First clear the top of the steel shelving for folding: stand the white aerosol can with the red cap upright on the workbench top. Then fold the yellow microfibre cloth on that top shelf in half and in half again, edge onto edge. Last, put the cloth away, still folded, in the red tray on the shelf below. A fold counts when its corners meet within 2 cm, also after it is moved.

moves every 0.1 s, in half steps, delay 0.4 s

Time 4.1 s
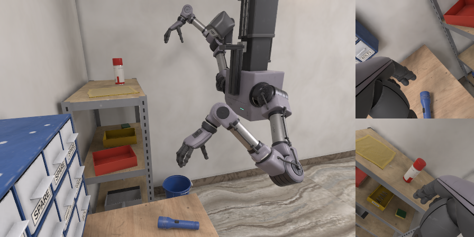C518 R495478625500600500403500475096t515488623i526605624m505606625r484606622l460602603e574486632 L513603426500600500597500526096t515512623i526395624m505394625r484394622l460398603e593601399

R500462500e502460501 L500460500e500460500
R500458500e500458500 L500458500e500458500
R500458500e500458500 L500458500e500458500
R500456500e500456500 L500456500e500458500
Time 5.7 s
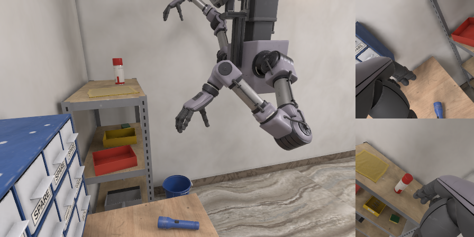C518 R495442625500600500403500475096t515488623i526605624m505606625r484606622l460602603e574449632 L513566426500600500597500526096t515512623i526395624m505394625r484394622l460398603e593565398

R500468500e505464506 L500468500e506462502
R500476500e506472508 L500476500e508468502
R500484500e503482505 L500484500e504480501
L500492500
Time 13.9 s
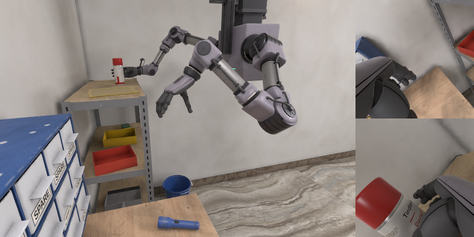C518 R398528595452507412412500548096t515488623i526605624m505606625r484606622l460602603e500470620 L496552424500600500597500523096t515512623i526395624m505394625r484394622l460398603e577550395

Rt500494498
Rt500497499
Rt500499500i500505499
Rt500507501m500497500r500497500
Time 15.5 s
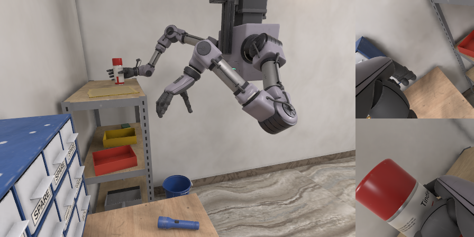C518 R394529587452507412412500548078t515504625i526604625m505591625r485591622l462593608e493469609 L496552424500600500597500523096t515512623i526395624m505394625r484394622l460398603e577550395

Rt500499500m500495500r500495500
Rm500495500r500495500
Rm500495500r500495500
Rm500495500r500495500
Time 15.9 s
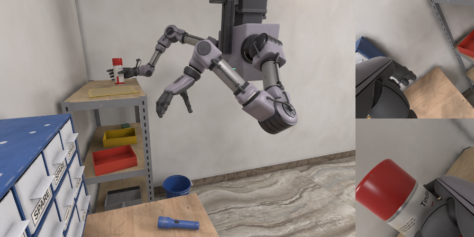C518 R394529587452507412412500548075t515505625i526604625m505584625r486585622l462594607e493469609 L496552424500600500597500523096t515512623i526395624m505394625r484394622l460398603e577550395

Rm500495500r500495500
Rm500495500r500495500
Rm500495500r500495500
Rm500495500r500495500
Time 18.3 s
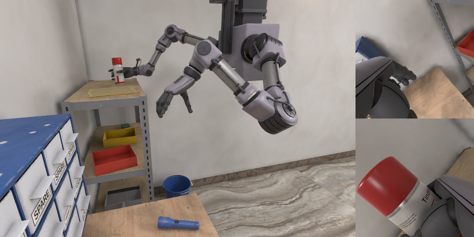C518 R394528587452507412412500548036t518519623i524583628m505559625r487572622l463592608e493469609 L496552424500600500597500523096t515512623i526395624m505394625r484394622l460398603e577550395

R569466472500476500500t497524495i501498500m500479490r500498500l500497501
R573474471500468500500t496525494i501497500r500498500l500497501
R577478472500464500500i501498501m500481492l500497501
R575480472502462501500i501499500r500499500l500496501
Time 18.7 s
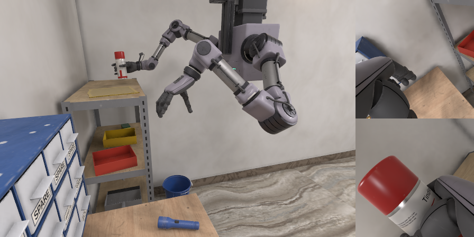C518 R402518584455507411411500546035t518520623i524582627m505558626r487567621l463589609e501461616 L496552424500600500597500523096t515512623i526395624m505394625r484394622l460398603e577550395

R575482470502462501500t497525495i501499500m500480491l500496501
R575482470500462500500i501498500m500479490l499496501
R575482470500462500500i501499500m500481492l499497501
R575482470500462500500i501499500m500482493l499497501
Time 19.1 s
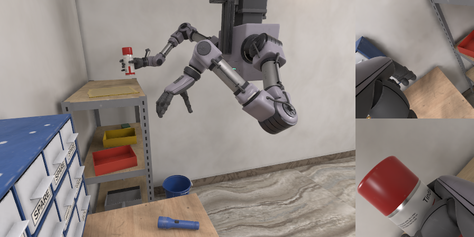C518 R419512577476507403403501524035t517520622i524581627m505558626r487567621l463589609e516463633 L496552424500600500597500523096t515512623i526395624m505394625r484394622l460398603e577550395

R575482470500462500500i501499500m500481492l499497501
R577484471500462500500i501499500m500478490l499496501
R575486470500462500500i502499500m500478489r500499500l499497501
R578486469500462500500i502499500m500480490r500501500l498497501
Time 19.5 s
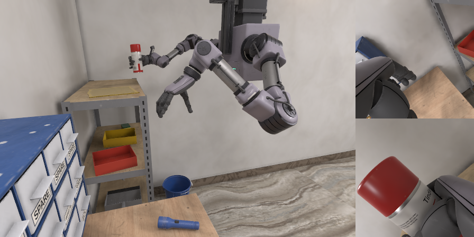C518 R436508570503507400400500497035t516519623i524581627m505558626r487567621l463589609e530480648 L496552424500600500597500523096t515512623i526395624m505394625r484394622l460398603e577550395

R578482469502462501500t497525495i502499500m500482492l498498501
R574484469502464499500i502499500m500484494l498497501
R574484469501464498500i502500500m500483493r500498500l498498501
R562486474500470500500i502500500m500480491l498498501
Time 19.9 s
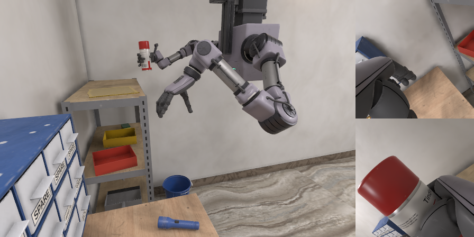C518 R453504564529506405404500471035t516519623i524581627m505558626r487567621l463589609e534490652 L496552424500600500597500523096t515512623i526395624m505394625r484394622l460398603e577550395

R545490482500478500500i502500500m500479490l498498501
R524494490500486500500i502499500m500481491r500501500l498497501
R509498496i502499500m500483492r500502500l498498500
R502500499502498501500i502499500l498497501
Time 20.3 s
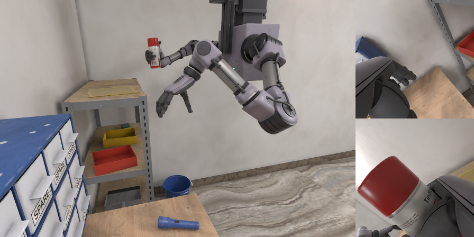C518 R470500557552506415415500447036t516519623i524581627m505559626r487567621l463590609e535490652 L496552424500600500597500523096t515512623i526395624m505394625r484394622l460398603e577550395

Ri502499500m500481491r500499500l498497501
Ri502500500m500479490r500497499l498497501
Ri502500500m500481491l497498500 B501503504
Ri502499500m500482492r500499500l497498500 B503512514
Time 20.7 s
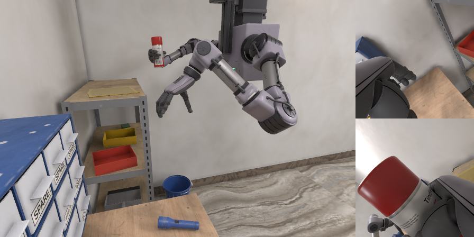C518 R475499556559506420420500441036t515519623i524581626m505558626r487568621l463591608e534487651 L496552424500600500597500523096t515512623i526395624m505394625r484394622l460398603e577550395

Ri502499501m500481492l497497501 B506525529
Ri502499501m500480491l497497501 B509539545
Ri502499500r500501500l497498500 B511549556
Ri502498500m500480491l497498500 B512556564
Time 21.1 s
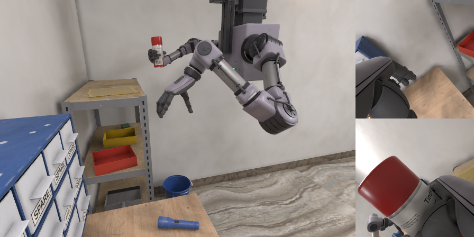C518 R475499554560507420420500440036t515519623i524581626m505558625r487567621l463591608e533487651 L497552423500600500597500524096t515512623i526395624m505394625r484394622l460398603e577550395

Rt498524496i502498500l497498500 B512560569
Ri503499500r500498500l497498500 B512562572
Ri503499500m500479490l496498500 B512559569
Ri503499500l496498500 B511551560
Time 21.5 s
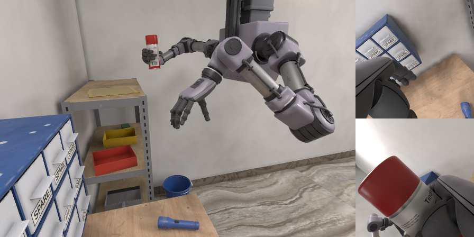C518 R472499519571507430430500429036t515519623i524582627m505558626r487568621l463591608e518487627 L512552392500600500593500538096t515512623i526395624m505394625r484394622l460398603e593550379

Rt498526495i503500500r500502500l496499500 B509543550
Ri503500500l496499500 B507533538
Ri503500500m500480491l496499500 B505520523
Ri503499500m500481491r500498499l496499500 B502507509
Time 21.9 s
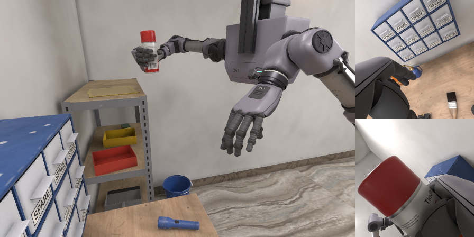C518 R476500469584507446446500416037t515518623i524581627m505558626r487567621l463591608e499487584 L542552353500600500583500556096t515512623i526395624m505394625r484394622l460398603e624550357

Ri503499500r500496499l496499500
Ri503499500l495499500
Rt499526495i503499500m500480490r500498500l495499500
Ri503499500r500500501l495499500
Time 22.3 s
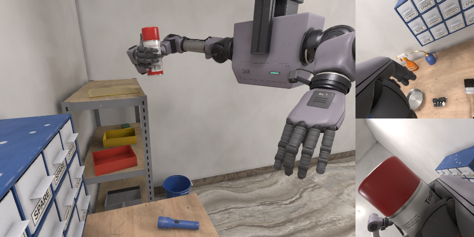C518 R482500445589507455455500411037t515518623i524582627m505558626r487569621l463591608e493487558 L559552336500600500577500564096t515512623i526395624m505394625r484394622l460398603e644550347

Ri503500500m500481491r500501500l495499500
Ri503500500m500482492r500501500l495499500
Ri503500500r500501500l495499500
Rt499525495i503499500r500499500l495499500
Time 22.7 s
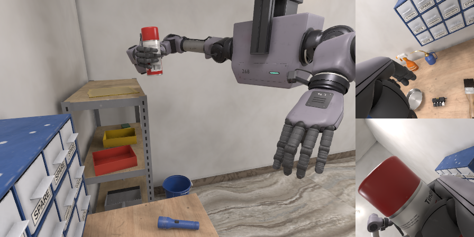C518 R482500446589507454454500411036t515518623i524581626m505557625r487567622l463591608e492487558 L559552337500600500577500564096t515512623i526395624m505394625r484394622l460398603e644550347

Rt499525496i503499501l495499500
R501502498500502500500i503499501l494499500
R507514492498506501500i503499501l494499500
R513530485496510501500i503498500m500481491r500501500l494499500
R519550476494518500500t499526495i503498499l494499499
R522566473492526500500i504498500m500482492l494499499
R522572475494530500500t499525495i504500500r500498499l494499499
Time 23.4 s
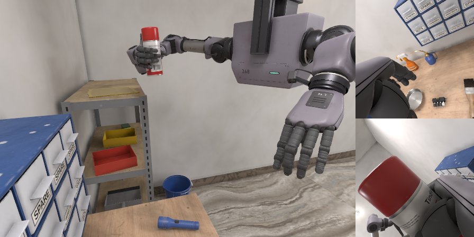C518 R482500446588506453453500412037t515518623i524582627m505558626r487567621l463591608e493488558 L559552337500600500577500564096t515512623i526395624m505394625r484394622l460398603e644550347

R518574482498532499500i504500500l494499500
R514574489500532500500i504499500m500481491l494499499
R511572497504528501500i504498500r500498500l494499499
R510574501506526502500i504499500l494499499
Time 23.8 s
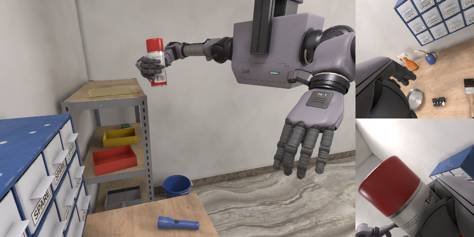C518 R486512441580503441441495420037t515518623i524581627m505558626r487568621l463591608e494497561 L559552337500600500577500564096t515512623i526395624m505394625r484394622l460398603e644550347

R507572504508524500500i504499500l493499499
R506572508510522501500i504499500r500501500l493499499
R508574509510520501500i504499501l493499499
R510576509510516501500i504500500l493500499
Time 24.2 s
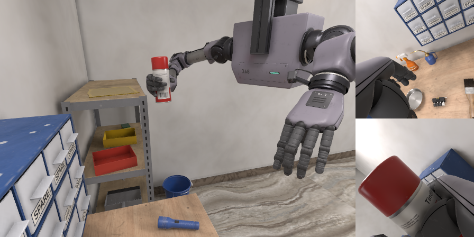C518 R488528438565503424424496435036t515519623i524582627m505558626r487567621l463591608e501513566 L559552337500600500577500564096t515512623i526395624m505394625r484394622l460398603e644550347

R510576507508514500500t499524496i504500500r500498500l493500499
R508580507509512498500i504499500l493500499
R512578503509510498500i504499501l493500499
R510580503508508500500i504498500r500501500l493500499
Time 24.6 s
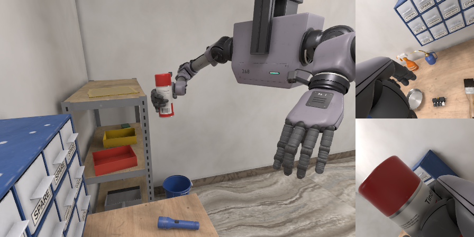C518 R490544440552507415415500448036t515519623i524582627m505558626r487568621l463591608e514529569 L559552337500600500577500564096t515512623i526395624m505394625r484394622l460398603e644550347

R513580498504506499500i504498500l493500499
R512580493i504498500m500480491l493500499
R514580489502502501500i504500500m500481491r500499500l493500499
R514582489502504501500i504500500r500498499l492500499
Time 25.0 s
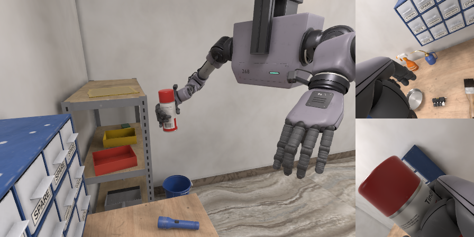C518 R492561441544511411410504456037t515518623i524582627m505558626r487567621l463592608e530546567 L559552337500600500577500564096t515512623i526395624m505394625r484394622l460398603e644550347

R515582484i504500500l492500499
R517584478500500500500t500525495i504499500r500499500l492500499
R516584475498500501500i504499500r500499500l492500499
R516584475498500501500i504499501l492500499
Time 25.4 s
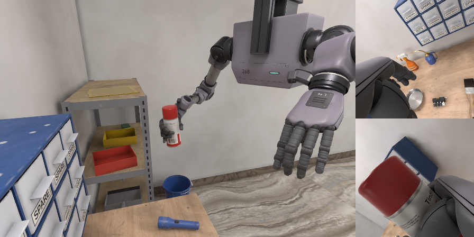C518 R495578439542511410409505458037t515518623i524582627m505558626r487568621l463592608e544560559 L559552337500600500577500564096t515512623i526395624m505394625r484394622l460398603e644550347

R518588474498500501500i505499501l492500499
R518590474497500503500t499524496i505499500l492500499
R518590474i505497500l492500499
R519594476499498504500i505498500l492500499
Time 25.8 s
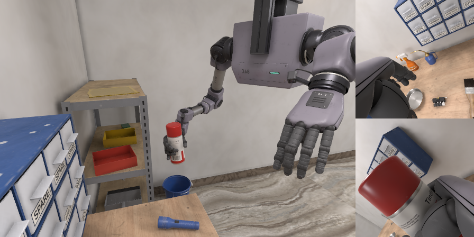C518 R499597434541508409409504460036t515519623i524582626m505558625r487567621l463592608e555571547 L559552337500600500577500564096t515512623i526395624m505394625r484394622l460398603e644550347

R520592481i505499500l492500499
R516590488i505499500m500480490l492500499
R512584495503498503500i505499500l492500499
R504574499i505499500m500481491l492500499
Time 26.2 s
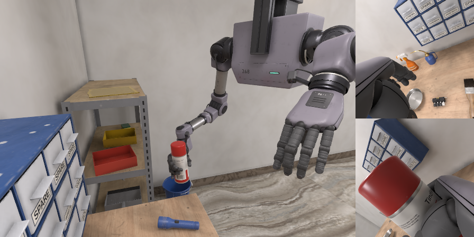C518 R503616428541506409409502459037t515518623i524582627m505558625r487567621l463592608e559578533 L559552337500600500577500564096t515512623i526395624m505394625r484394622l460398603e644550347

R500566500i505499501m500482492l492500499
R500554500i505499501l492500499
R500542500i505499500m500481491l492500499
R499528502i505497500m500480490l492500499
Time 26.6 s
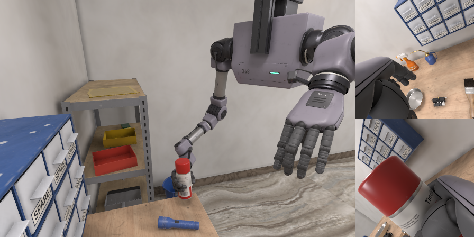C518 R507635426541506409409500459037t515518623i524582627m505558625r487567621l463592608e556582521 L559552337500600500577500564096t515512623i526395624m505394625r484394622l460398603e644550347

R500518500i505498499l492500499
R500512500i505499500m500481491l492500499
R498508499i505499500l492500499
Ri505500501m500481491r500501500l492500499
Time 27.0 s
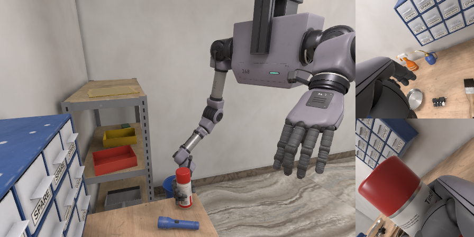C518 R507646425541506409409500458037t515518623i524582627m505558625r487567621l463592608e548583513 L559552337500600500577500564096t515512623i526395624m505394625r484394622l460398603e644550347

Rt498525495i505499500m500480490l492500499
Ri505499500r500500501l492500499
Ri505498500r500498500l492501499
Rt498516498i502500500m500487494r500499500l496501499 Lt500498501i500502501m500502500r500503500l500502501
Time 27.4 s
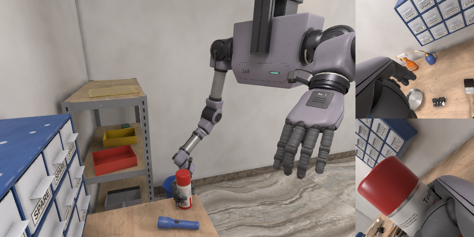C518 R507647425541507409409500458036t517518623i524582626m505558625r487567621l463591608e546583511 L559552337500600500577500564096t515512623i526395624m505394625r484394622l460398603e644550347

R501504504t499503500i501500500m500497499r500500499l499500500 L498498499502498501500t500495501i499505501m500506500r501506500l501504502
R501502504t500499500i500501500m500500501r500502500 L498498501503496503500t500491501i499509501m500509500r501509500l501506503
Ri500501500m500500499l500501500 L496498501503494505500t500490501i499510500m500511500r501510500l501507503
Rt500501500i500502500m500500499r500502500l500502499 L494498500505492506500t500489500i499510500m500511500r501510500l501506503
Rt500501500i500502500m500500499r500502500 L490496499508488507500t500489500i499510500m500511500r501511500l501506503
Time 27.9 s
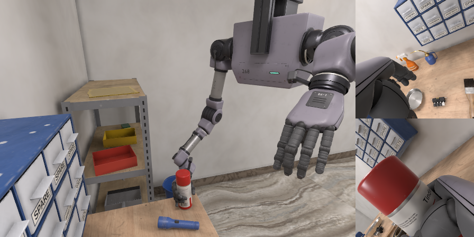C518 R507647425541508409409500459037t517518623i524582626m505558625r487567621l463591608e547583511 L559552337500600500577500564096t515511623i526396625m505395625r484395622l461399604e644550347

Rt499498500i500504500m500503500r500504500l499504498 L486494498510484509500t500489500i499510500m500511500r501511500l501507502
Rt499493501i501509500m500510500r499510500l499506498 L484494497511482512500t500489500i499511500m500511500r501511500l502509502
Rt498488501i501513500m500516499r499515501l498507497 L484494497513480512500t500489500i499511500m500511500r501511500l502509501
Rt498483500i501512499m500521499r498517500l499507497 L482492497515476513500t500490500i499511500m500511500r501511500l502510500
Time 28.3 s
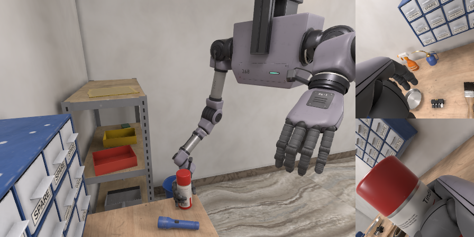C518 R507648425542507409409500458042t517515623i524583626m505560625r487569621l462592608e547583511 L557551337496600503573500568075t515498625i525409626m505408625r485408622l462407607e643550347

Rt499486500i501513498m500521500r499516500 L478490496516474515500t500491500i500505500m500505500r500505500l502510500
Rt500489500m500521501r499514500 L476490495518474516500t500498500i500505500m500505500r500505500l502509500
Rt500492500m500519501r499512500 L476488495520470518500t500497500i500504500m500504500r500504500l501504500
Rt500493499m500516500r499512500 L474488495522468519500t500499500i500502500m500501500l501503500
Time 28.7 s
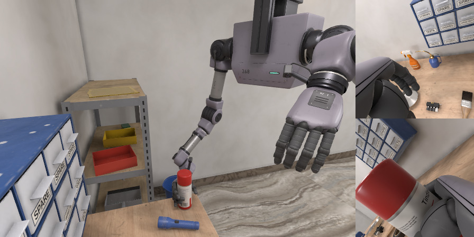C518 R507648426542507409409500458063t516506624i525595627m505572625r486581622l461599605e546583511 L554550337487598511563499578048t515485625i523422626m505422625r486422622l465418610e641551347

Rm500511500r499509500 L473486494524466519500t501485497i499508498m500503499
L471484493525466522500t500499500i500501500m500501500
Rm500502500 L471484492525464522500t499501500i500499500m500501500r500499500
L470484489529462521500t499505501i500497501r500499500
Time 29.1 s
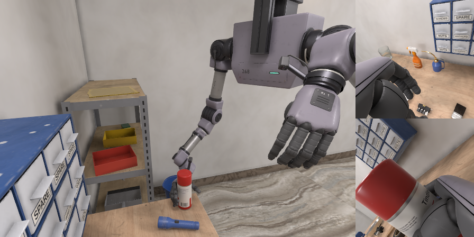C518 R507648426542507409409500458096t515490624i526605625m505598626r485599622l460601604e546583511 L548547336471593521545494589036t515480625i523429626m505429625r487428622l467427610e637552348

R497500503 L470482489531462524500r500499500
R495500509 L468480489531460524500r500501500
R492498519 L468480489533458524500r500501500
R484498533 L468482489533458522500
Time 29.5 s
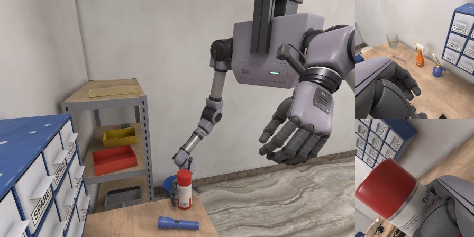C518 R507648425542507409409500458096t515487623i526604625m505606626r484606622l460601604e546583511 L541544335451582527522481596031t515476624i523430625m505430625r487429622l467428610e632554348

R480496546 L470480487535456523500
R474494559 L468480487536456525500
R471488564498500501500 L471480485538456526500
R466474565496498505500 L471480485541454524500
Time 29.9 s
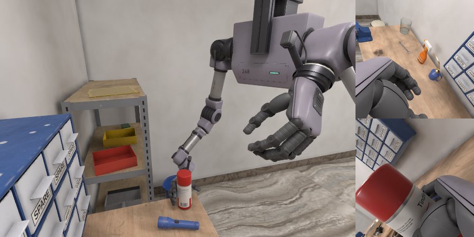C518 R505647428542507409409500458096t515487623i526604625m505606626r484606622l460601604e546583512 L533539332429565527499460592032t515477624i523430626m505430625r487429622l467428610e626555349

R464458560495494511500 L471480485541454524500
R465434550490490520500 L470482487541454524500
R470416537486488527500 L472484488543454525500
R484408525486484527500 L474484488543454523500
